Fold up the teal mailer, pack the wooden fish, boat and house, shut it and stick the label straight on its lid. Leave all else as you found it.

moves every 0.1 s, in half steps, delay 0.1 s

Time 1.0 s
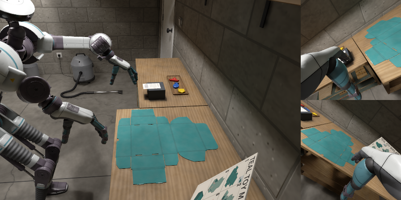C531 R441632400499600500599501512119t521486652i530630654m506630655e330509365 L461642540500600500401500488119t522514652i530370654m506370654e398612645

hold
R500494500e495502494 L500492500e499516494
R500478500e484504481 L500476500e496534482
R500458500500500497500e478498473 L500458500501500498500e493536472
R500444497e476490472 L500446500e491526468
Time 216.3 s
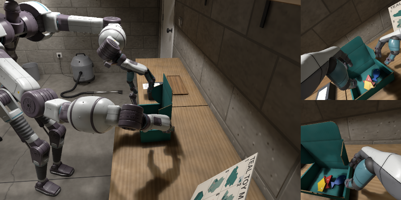C531 R511650444492579561600506505049t522523653i530593655m505593654e383620444 L491622484518598500402518493050t522478653i530407655m506407654e440570598

L540418500502486514500e497454468
L557416498501494516500e496450472
L572422492499500514500e495454464
L581444486498500509500e494468455
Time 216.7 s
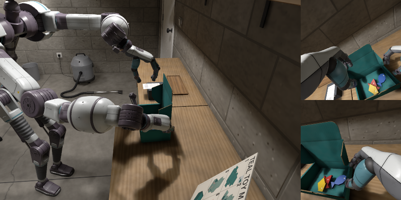C531 R511650444493579561600505505049t522523653i530593655m505593654e383620444 L500604484508600501402509485050t522478653i530407655m506407654e439561591

L594464476e490478440
L595480471e486488432
L563492480e491494453
hold
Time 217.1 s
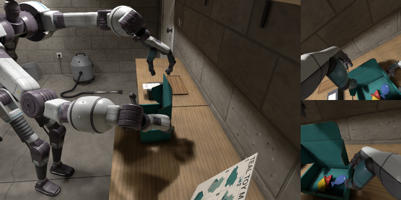C531 R511650444492579561600506505049t522523653i530593655m505593654e383620444 L518598479504600501401505484050t522478653i530407655m506407655e437557578

hold
hold
L500500500500500497500
hold
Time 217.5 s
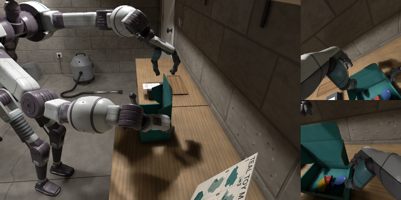C531 R511649444493579561600505505049t522523653i530593655m505593654e383620444 L519597480506600501401506485050t522478653i530407655m506407655e437557578

hold
R498500499
hold
hold
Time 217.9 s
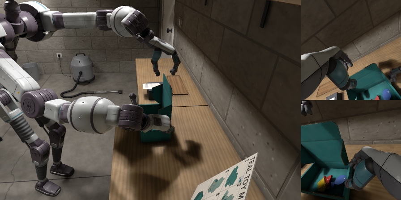C531 R511650444492579561600506505049t522523653i530593655m505593654e383621444 L519598479507600501401507485050t522478653i530407655m506407655e437557578

hold
hold
R493510502 L503512500t500495500i500504500m500504500
R485516506 L504524501500500503500t500492500i500508500m500507500
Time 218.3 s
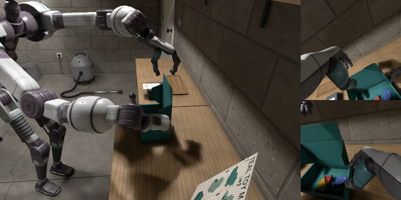C531 R511650444492579561600506505049t522523653i530593655m505593654e383621444 L519598479507600501401507485050t522478653i530407655m506407655e437557578

R484522508 L504534501t500489500i500510500m500510500
R490520507 L506530499499500502500t500496500i500506500m500505500
R495522504 L506530499499500502500t500497500i500505500m500505500
R497522500 L504530501499500504500t500501500i500502500m500501500
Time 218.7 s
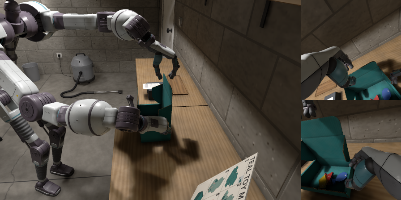C531 R508654446493579561600505505049t522523653i530593655m505593654e380626444 L520604479505600501401505485031t522468653i530417655m506416655e437561578

R499522502t498499500 L506532499t500497499i500504499m500502499
L508532499t500499500i500501500m500501500
Rt495498500 L508534499499500502500i500501500m501500500
Rt494497501 L507530500t500497500i500503500m500501500
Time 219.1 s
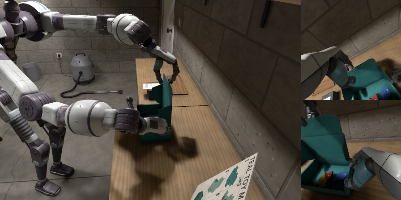C531 R508654445492579561600506505048t525524653i530593655m505593654e380625444 L521611479503600501401503485027t522467653i530420655m506419654e437565577

Rt493497501 L506518499500500503500t500499500i500499500
L503506500t500498500i500500499
Rt492497500 Li500498500e500492500
Rt492497500
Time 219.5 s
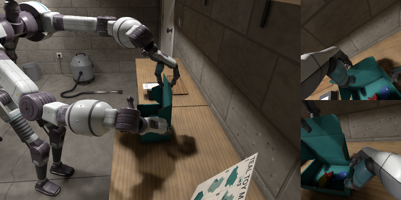C531 R508654445491578561600507505049t525524653i530593655m505593654e381624444 L521614479502600500401502485025t522465653i530420654m506419654e437567576

Rt491496500
Rt491496500
Rt491496500
Rt490496500 L505502496
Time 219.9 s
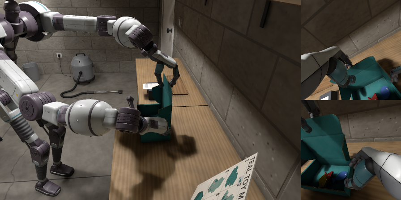C531 R508654445491578561600507505049t523524653i530593655m505593654e381625444 L521614479502600500401502484025t522464653i530419655m506419654e437566576

Rt490495500 L508502496
hold
hold
Rt490495500
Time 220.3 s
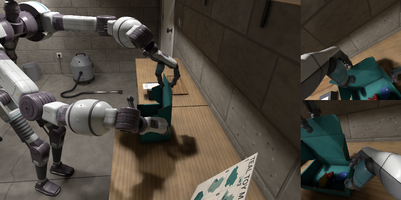C531 R508654445492578561600507505049t522524653i530593655m505593654e381625444 L522614479502600500401502484025t522464653i530419655m506419654e436566576

hold
Lt499498500i500503500m500502500
Rt489495500 Lt499496500i500505500m500504500
Lt500496500i500505500m500504500
Lt500496500i500505500m500504500
Rt489494499 Lt500496500i500505500m500504500
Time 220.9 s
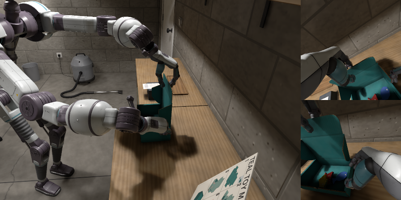C531 R508654445492578561600507505049t522524654i530593655m505593654e381625444 L522614479502600500401502484016t521461653i530424655m506423654e436566576

Lt500496500i500505500m500504500
Lt500496500i500505500m500505500
Lt500496500i500506500m500505500
Lt500496500i500506500m500505500
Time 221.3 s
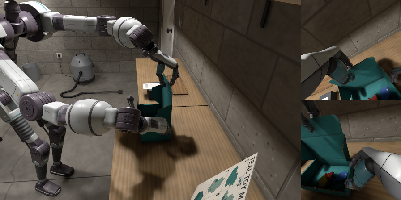C531 R508654445492578561600507505050t522523653i530593655m505593654e381625444 L522614479502600500401502484006t522456653i530430655m506429654e436566576

Lt500496500m500505500
L501502498500500493500t500499500m501500500
L501504498503500480500t500493498i499506498m500501499
L498506499506500469500t501487495i499509496m500502498
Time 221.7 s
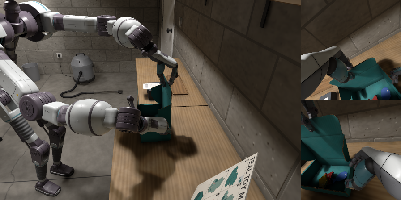C531 R508654445492578561600507505050t522523653i530593655m505593654e381625444 L522614479506600501401506484001t522454654i530434655m506432654e437566576

L497506498507500465500t501484494i499511495m500504498
Rt489494499 L492506497505500464500
L485508496505500464500t501485495i500512495m500505498e502500517
L481510496506500462500i500513495e502498511
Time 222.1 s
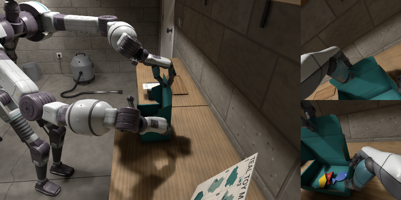C531 R508654445492578561600507505050t522523653i530593655m505593654e381625444 L521614479531595504406531485000t521452652i529434655m506432654e438567581

L478510496508500463500
Rt492495500 L481514496507500465500
Rt498501501i500498500 L488514496507500465500
Rt500499501i500501500 L494518498506500462500
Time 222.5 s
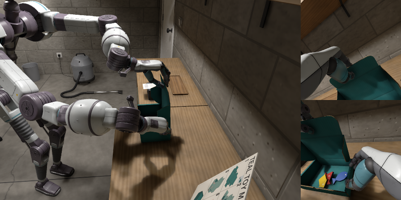C531 R508654445492579561600507505049t522523653i530593655m505593654e381625444 L517615478557582508419558488000t521452653i530434655m505432654e438568583

Ri500501500 L498520499506500462500e496514485
Ri500501500 L504524498508500463500e494516478
Rt496497500 L508526499508498463500e492522474
Rt495496500 L510532500506498462500e492530471
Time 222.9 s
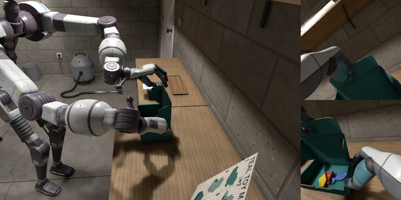C531 R508654445492579561600506505048t524525653i530594655m505593654e380624444 L517616478575566511435576490000t521452652i530433655m505432654e437570580

L510536500506500462500e492534471
L512538501508500463500e490538467
Rt494495501 L510540500508500463500e487542465
L510542500508498463500e485550464
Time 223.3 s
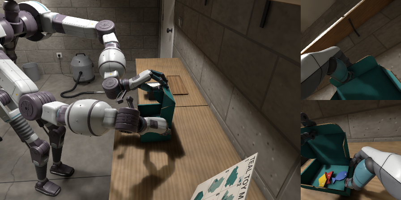C531 R508654445492579561600506505048t523524653i530594655m505593654e381624444 L519619479591539513461592494000t522450652i530433655m505432654e435578573

Rt493495501 L510542500508498463500t501488496i499515494m501507497e483566467
Rt493495500 L510544500508500463500e478580473
Rt493494500 L510542500505500464500e472584471
Rt492494500 L507538500504500468500e473574472
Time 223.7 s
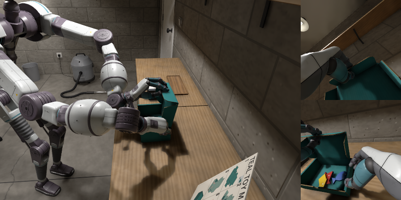C531 R508654445492579561600506505049t522524653i530594655m505593654e381624444 L520624479598513515487599498000t522451653i530433655m506432654e431592567

Rt493494500 L506528499e483546482
hold
Rt492494500
L504510501502498501500
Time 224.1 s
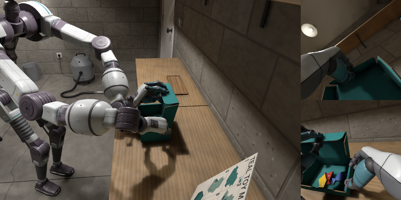C531 R508654445492579561600506505049t522523653i530594655m505593654e381624444 L520626479599505515495600499000t522452653i530434655m506433654e429597565

Rt492494500
L506508499
L501504498500500507500t501491497i499508497m500503498
L487494498497500520500t500498500i500501500m500501500e515490534
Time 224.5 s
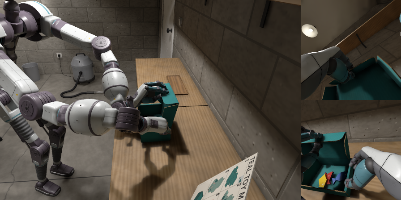C531 R508654445492579561600506505049t522523653i530594655m505593654e381624444 L519626479599505515495600499000t522452653i530433655m506433654e429597566

Rt491493500 L475482496496498532500t500501500i500499500m500499500e521484551
L472474494494498538500
L472474494495500539500t500501499i500500499m500499499
L472472494495500539500t500501500i500500499
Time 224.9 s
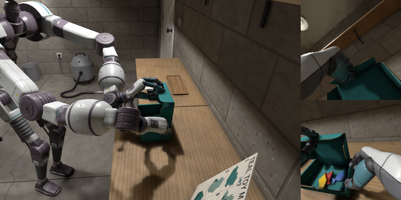C531 R508654445492579561600507505050t522523653i530594655m505593654e381625444 L514623478595526515474596495002t522453653i530431655m506431654e432594573

L468468493494500541500t500504500i500496500m500496500
L462460491494500541500t500508500i500489499m500492500e512464524
L465460493495500539500t500510500i500488499m500490500e510466520
L493470500494500538500t500512501i500489500m500489501e508474519
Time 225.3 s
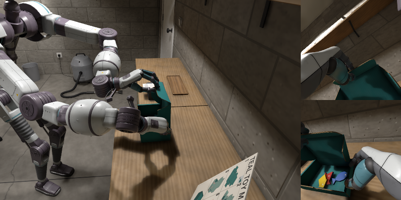C531 R508654445492579561600507505050t522523653i530594655m505593654e381624444 L505615476582555512445583492018t521461653i530422654m506423654e436585581

L520484503494500541500t500512501i499490501m500489501
Rt491493499 L535488507494500541500t500508500
L537488508495500539500
L537490508494500538500
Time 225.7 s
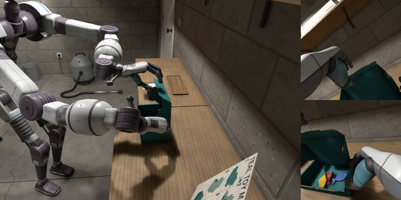C531 R508654446492579561600507505051t522522653i530594655m505593654e381624444 L509613478563577510424564489039t521472653i530413655m506412655e437583584

Rt490494500 L535488507494500538500m500499500e505472504
L535490507493500540500e504464501
L536488505493500540500e502468497
Rt490494500 L538492506493500540500
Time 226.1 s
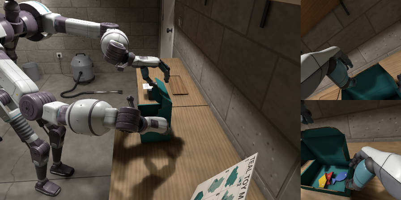C531 R508654446492579561600506505050t521522653i530594655m505593654e381624444 L515611479539592506409539486040t521472653i529412655m506412655e437577584

L537490508494500538500
L537490508494502538500
Rt490494500 L538492506494502538500
L540494507494500538500
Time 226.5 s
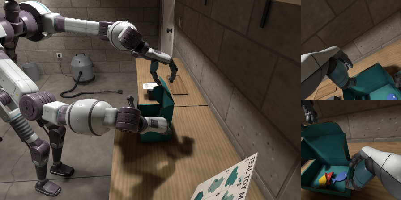C531 R508654446492579561600507505050t521523653i530594655m505593654e381624444 L520609481515599503402515485040t521473653i529412655m506412655e437574581

L538494506494500538500
L540494507494500538500t500499500
L534494505494500531500
L517500500498500516500
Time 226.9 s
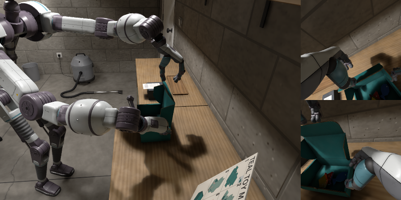C531 R508654446492579561600507505050t521523653i530594655m505593654e381624444 L527608482487599498402486485040t521472653i529412655m506412655e435569570

L506502499
Rt490495500
L504502501
L504512498499500504500
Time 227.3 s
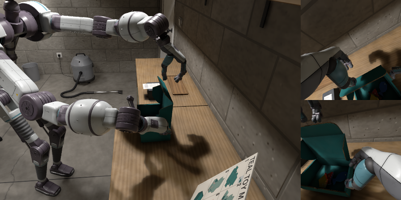C531 R508654446492579561600507505050t521523654i530594655m505593654e381624444 L527607483483598498403483486040t521472653i529412655m506412655e433566564

L501532496498500513500e493490477
L490542493498500516500e493494482
Rt491494499 L478530493499502504500e512512524
L465520493502500491500
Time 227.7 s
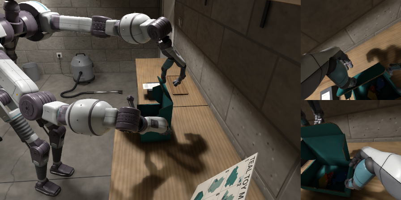C531 R508654445492578562600507505050t522523654i530594655m505593654e381624444 L524613481476597497404476486039t521472653i529412655m506412655e433566563

L461516495502500484500
L459514494502500484500
L460520493502500484500t500501500
L462528491502500487500
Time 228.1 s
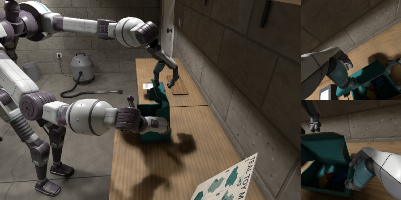C531 R508654446492579561600507505050t521522653i530594655m505593654e381624444 L517615481487599498402487486039t521472653i529412655m506412655e436571574

L468532493501500488500
L474536495503500490500
L479542494503500490500e501518518
L480542493504500485500
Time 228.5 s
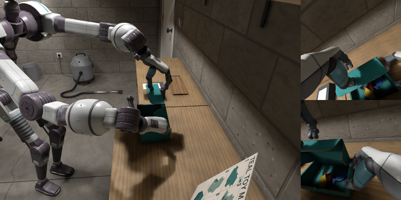C531 R508654446492579561600507505050t521523653i530594655m505593654e381624444 L511621480496600499401496486039t522472653i529412655m506412655e437577581

L484540495504500478500
L484540495504500478500
L485544496504500485500
L488540496
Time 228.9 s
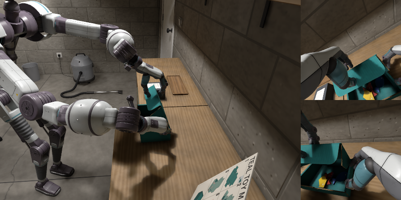C531 R508654446492579561600506505050t521523653i530594655m505593654e381624444 L506629479511599502402511486040t521472653i529412655m506412655e437582585

L497526498
Rt490495500 L504514498500500500500
hold
hold
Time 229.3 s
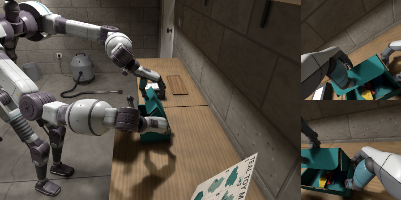C531 R508654446492579561600506505050t521523653i530594655m505593654e381624444 L505632479512599502402512486041t521473653i529412655m506412655e437583585

L498524499500500510500t500501501i500498500m500499500
Rt491495500 L491540498498500519500t501505501i500494500m500495500
L490548497498500516500t501509501i500491500m500492500e497518498
L492546497t501510500i500491500m500491500e497516500
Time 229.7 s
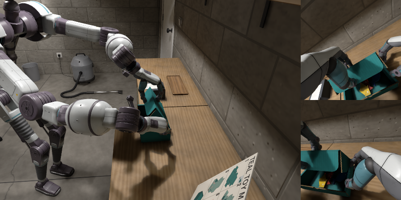C531 R508654446492579561600507505050t521523653i530594655m505593654e381624444 L503637479503600500401503486052t521479654i530406655m505406655e436586585

L488546496502500494500t500508499i500494499m500493499e496520505
L484546495502500484500i500496499e497524508
L482542497503500472500
L482538497505500466500t500493500i500502500m500501500
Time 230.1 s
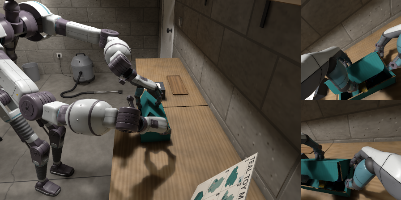C531 R508654446492578561600507505050t521523653i530594655m505593654e381624444 L499645478514599502402514486069t521489653i530399654m505399654e436590586

L484540495508498463500t501489500i500505500m500503500
L486538495505498466500t500489500
L490526497502500487500i500505500m500504500
L494514498500500510500t500494500e500500503
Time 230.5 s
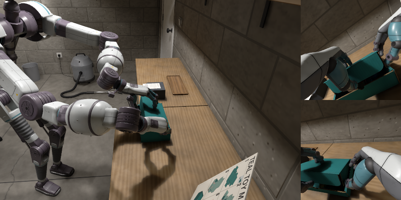C531 R508654445492578561600507505050t521523653i530594655m505593654e381624444 L496650478534594505407534486062t521483653i530400654m505399654e435594586

L498508499497500528500e502492501
R499520502 L495508496495500536500
R500516500 L492508497494500538500
R504508498 L488510496494500538500t500495499i500503500
